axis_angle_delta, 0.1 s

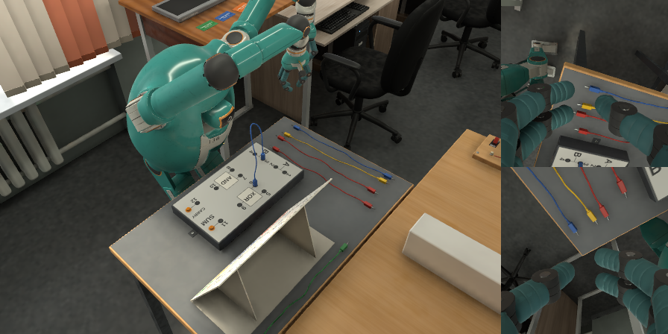R 349 171 264, -12 15 -98, -64 -77 -4, 17, tips 0 -17 145, 12 17 146, -12 17 146. L 276 356 238, 2 -10 -99, 99 12 1, 17, tips 0 18 145, 12 -16 147, -12 -17 147. Base. Camera 951 -895 1109, -43 56 -71, 82 56 -5

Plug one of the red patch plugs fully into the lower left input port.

right position: 0.4 -3.0 0.0; rotation: -0.64 -0.31 0.70 5.1; gripper: 1.6; thumb: 0.0 0.0 0.0; index: 0.0 0.0 0.0; middle: 0.0 0.0 0.0
left position: 1.1 -2.8 -1.5; rotation: 0.53 0.35 0.77 9.0; gripper: 1.8; thumb: 0.0 0.0 0.0; index: 0.0 0.0 0.0; middle: 0.0 -0.1 0.0
base: 0.0 0.0 0.0
